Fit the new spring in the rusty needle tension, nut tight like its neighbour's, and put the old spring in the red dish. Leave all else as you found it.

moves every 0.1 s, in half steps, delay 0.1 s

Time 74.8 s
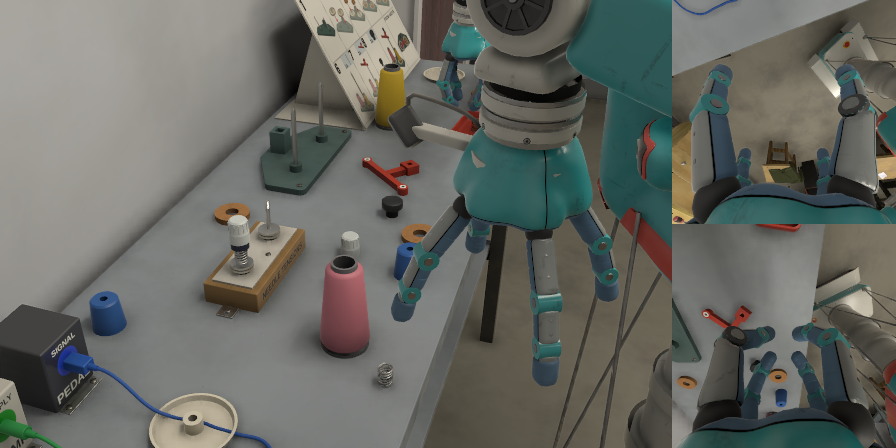C532 R548613524500600501540501409031t500478623i521500623m500522623r478500623e590552582 L527578353500600501488499599126t500573623i573500623m500427623r427500623e583543311

R467498396500512500500e352546464
R467498394498512500500
R469498394498512500500
R469500396500512500500
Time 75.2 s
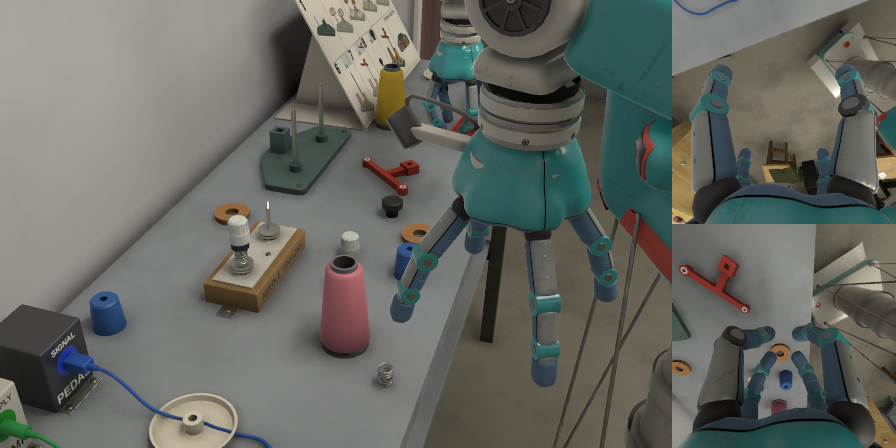C532 R540613501500600500532500405031t500478623i521500623m500522623r478500623e560561571 L527578353500600501488499599126t500573623i573500623m500427623r427500623e583543312

R469500396500512502500
R469498394500510502500
R469498394500510500500
R469498396498512500500e437506399
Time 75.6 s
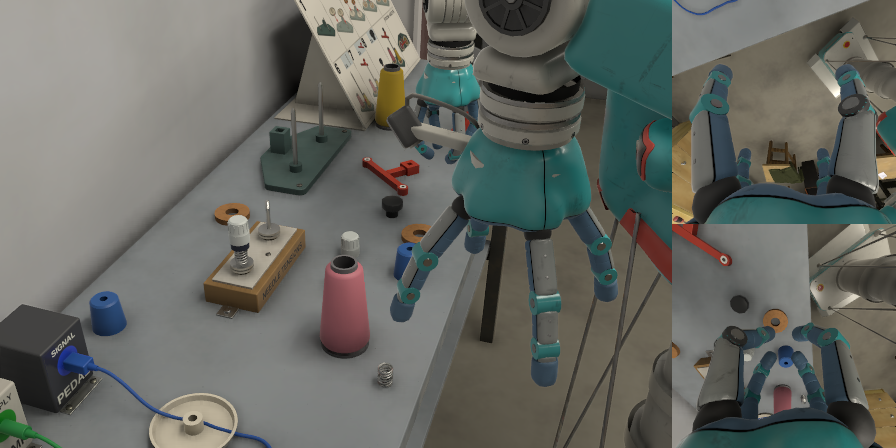C532 R533613479500600501525501403031t500478623i521500623m500522623r478500623e539565551 L526578353500600501488499599126t500573623i573500623m500427623r427500623e583543312

R469498396498512502500e449500401
R469498396500510502500
R469498396500510500500
R467498396498512500500
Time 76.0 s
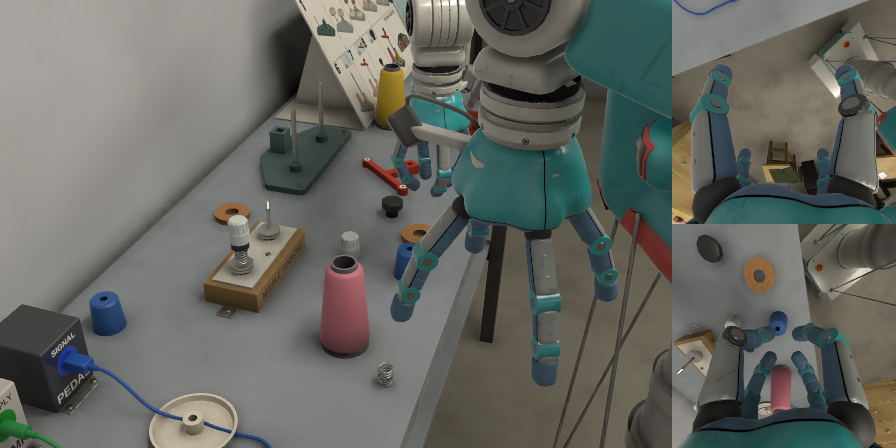C532 R526613456500600501516501401031t500478623i521500623m500522623r478500623e529565528 L526579353500600501488499599126t500573623i573500623m500427623r427500623e583543312

R469496396498512502500
R469496396500510502500
R469498396500510502500
R469500396498510502500
